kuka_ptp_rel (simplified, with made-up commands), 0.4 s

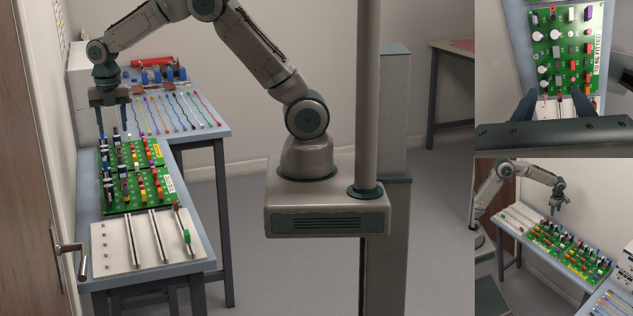R joints -3 32 -17 88 10 61 55, 608 -87 225, 1 0 -100, -95 -31 -1, 54. Torso joints 574. Base. Camera 104 1454 725, 9 -93 -36, -100 -7 -6

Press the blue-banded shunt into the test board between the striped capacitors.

PTP_REL {A1 -4.19, A2 -7.54, A3 -0.40, A4 9.79, A5 -2.00, A6 -2.51, A7 3.48}
